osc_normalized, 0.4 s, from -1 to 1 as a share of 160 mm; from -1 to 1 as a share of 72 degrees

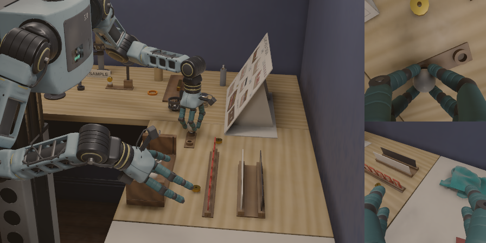R 451 -322 227, 67 47 -57, 57 -82 0, 112, tips 19 -66 131, 19 66 131, -19 66 131, -19 -66 131. L 387 318 45, 0 0 -100, -35 -94 0, 9, tips 19 11 131, 19 -14 131, -19 -16 131, -19 13 131. Base. Camera 669 -1361 895, -17 88 -44, 98 19 1

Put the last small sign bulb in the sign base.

[0.000, 0.000, 0.000, 0.000, 0.000, 0.000, -1.00, 0.000, 0.000, 0.000, 0.000, 0.000, 0.000, 0.000, 0.000, 0.000, 0.000, 0.000, 0.000, 0.001, -0.001, 0.374, 0.000, 0.000, 0.000, 1.00, 0.000, 0.000, 0.000, 0.000, -0.003, 0.000, 0.000, 0.000, 0.000, 0.000, 0.000, 0.000, 0.000, 0.000, 0.000]
